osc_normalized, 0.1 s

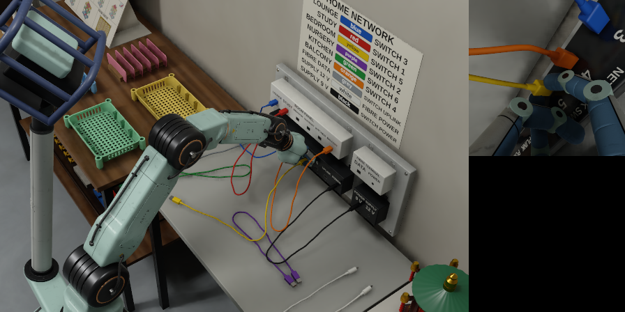R 680 91 112, 59 2 -81, 81 4 59, 21, tips 0 28 102, 14 -3 143, -11 -7 140. Base. Camera -269 -919 1465, 40 59 -70, 83 -56 1

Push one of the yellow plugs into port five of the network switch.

[0.012, -0.004, 0.005, 0.000, 0.000, 0.000, 0.90, 0.000, 0.000, 0.000, 0.000, 0.000, 0.000, 0.000, 0.000, 0.000, 0.000, 0.000, 0.000]
